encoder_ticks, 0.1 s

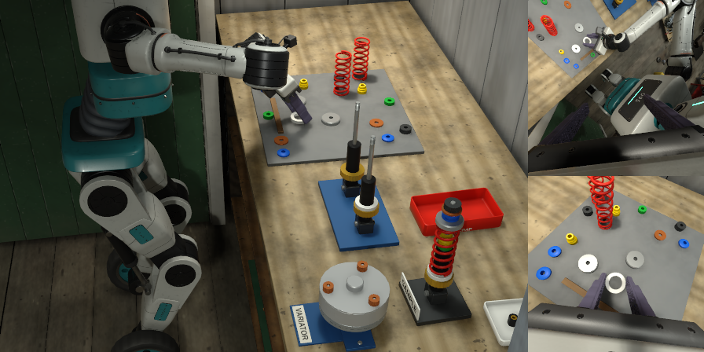R joints 97 37 -117 125 -131 60 -97, 458 -89 33, 47 18 -86, 35 -94 0, 46. L joints 144 35 -96 88 -20 104 -145, 276 92 466, -28 -31 -91, -51 -76 42, 128. Torso joints 345. Base. Camera 76 -1685 1124, 14 77 -62, 98 -18 -1
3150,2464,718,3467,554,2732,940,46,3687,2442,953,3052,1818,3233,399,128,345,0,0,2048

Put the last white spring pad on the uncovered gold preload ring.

3190,2488,735,3487,606,2749,924,36,3687,2441,953,3052,1819,3233,399,128,345,0,0,2048
